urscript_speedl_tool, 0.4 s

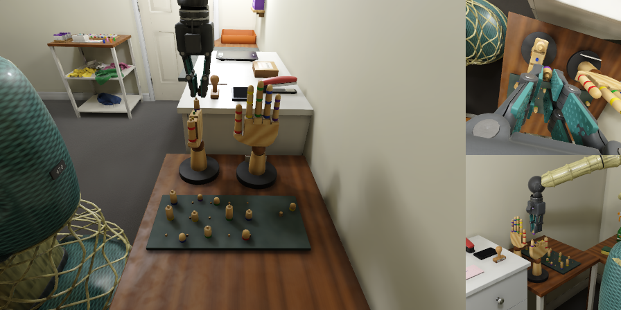R -82 221 602, 1 100 0, 100 -1 -3, 13. Base. Camera 506, 1 58 81, 100 -2 0

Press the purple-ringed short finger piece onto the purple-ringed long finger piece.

speedl(in_tool([0.038, -0.037, 0.006, -0.01, -0.01, 0.00]), a=5)
rq_move(254)
set_base([0.000, 0.000, 0.000])
